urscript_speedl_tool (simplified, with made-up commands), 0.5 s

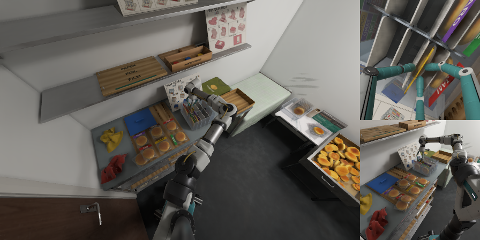R 108 921 771, -3 100 8, -91 0 -41, 20, tips 0 -17 199, 14 9 200, -14 8 199. Base. Head -68 56. Camera 1053, 0 84 55, 100 0 0

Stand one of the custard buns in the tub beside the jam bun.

speedl(in_tool([0.000, 0.000, 0.000, 0.00, 0.00, 0.00]), a=5)
rq_move(243)
set_thumb([0.000, 0.014, 0.000])
set_index([-0.011, -0.006, 0.000])
set_middle([0.010, -0.006, 0.000])
set_base([0.000, 0.000, 0.000])
set_head([0.00, 0.00])
